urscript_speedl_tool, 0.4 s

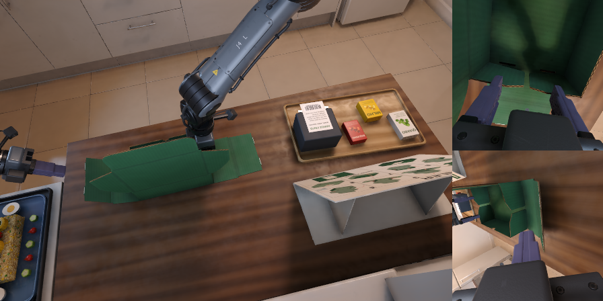R -518 660 317, 71 69 10, -67 72 -21, 0. L -113 727 408, -3 100 -1, -22 0 97, 72. Base. Camera 1594, -6 87 48, 100 7 0

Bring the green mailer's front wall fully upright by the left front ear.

speedl(in_tool([-0.015, 0.145, 0.105, 0.13, -0.05, 0.01]), a=5) # right
rq_move(255) # right
speedl(in_tool([0.000, 0.000, 0.000, 0.00, 0.00, 0.00]), a=5) # left
rq_move(60) # left
set_base([0.000, 0.000, 0.000])
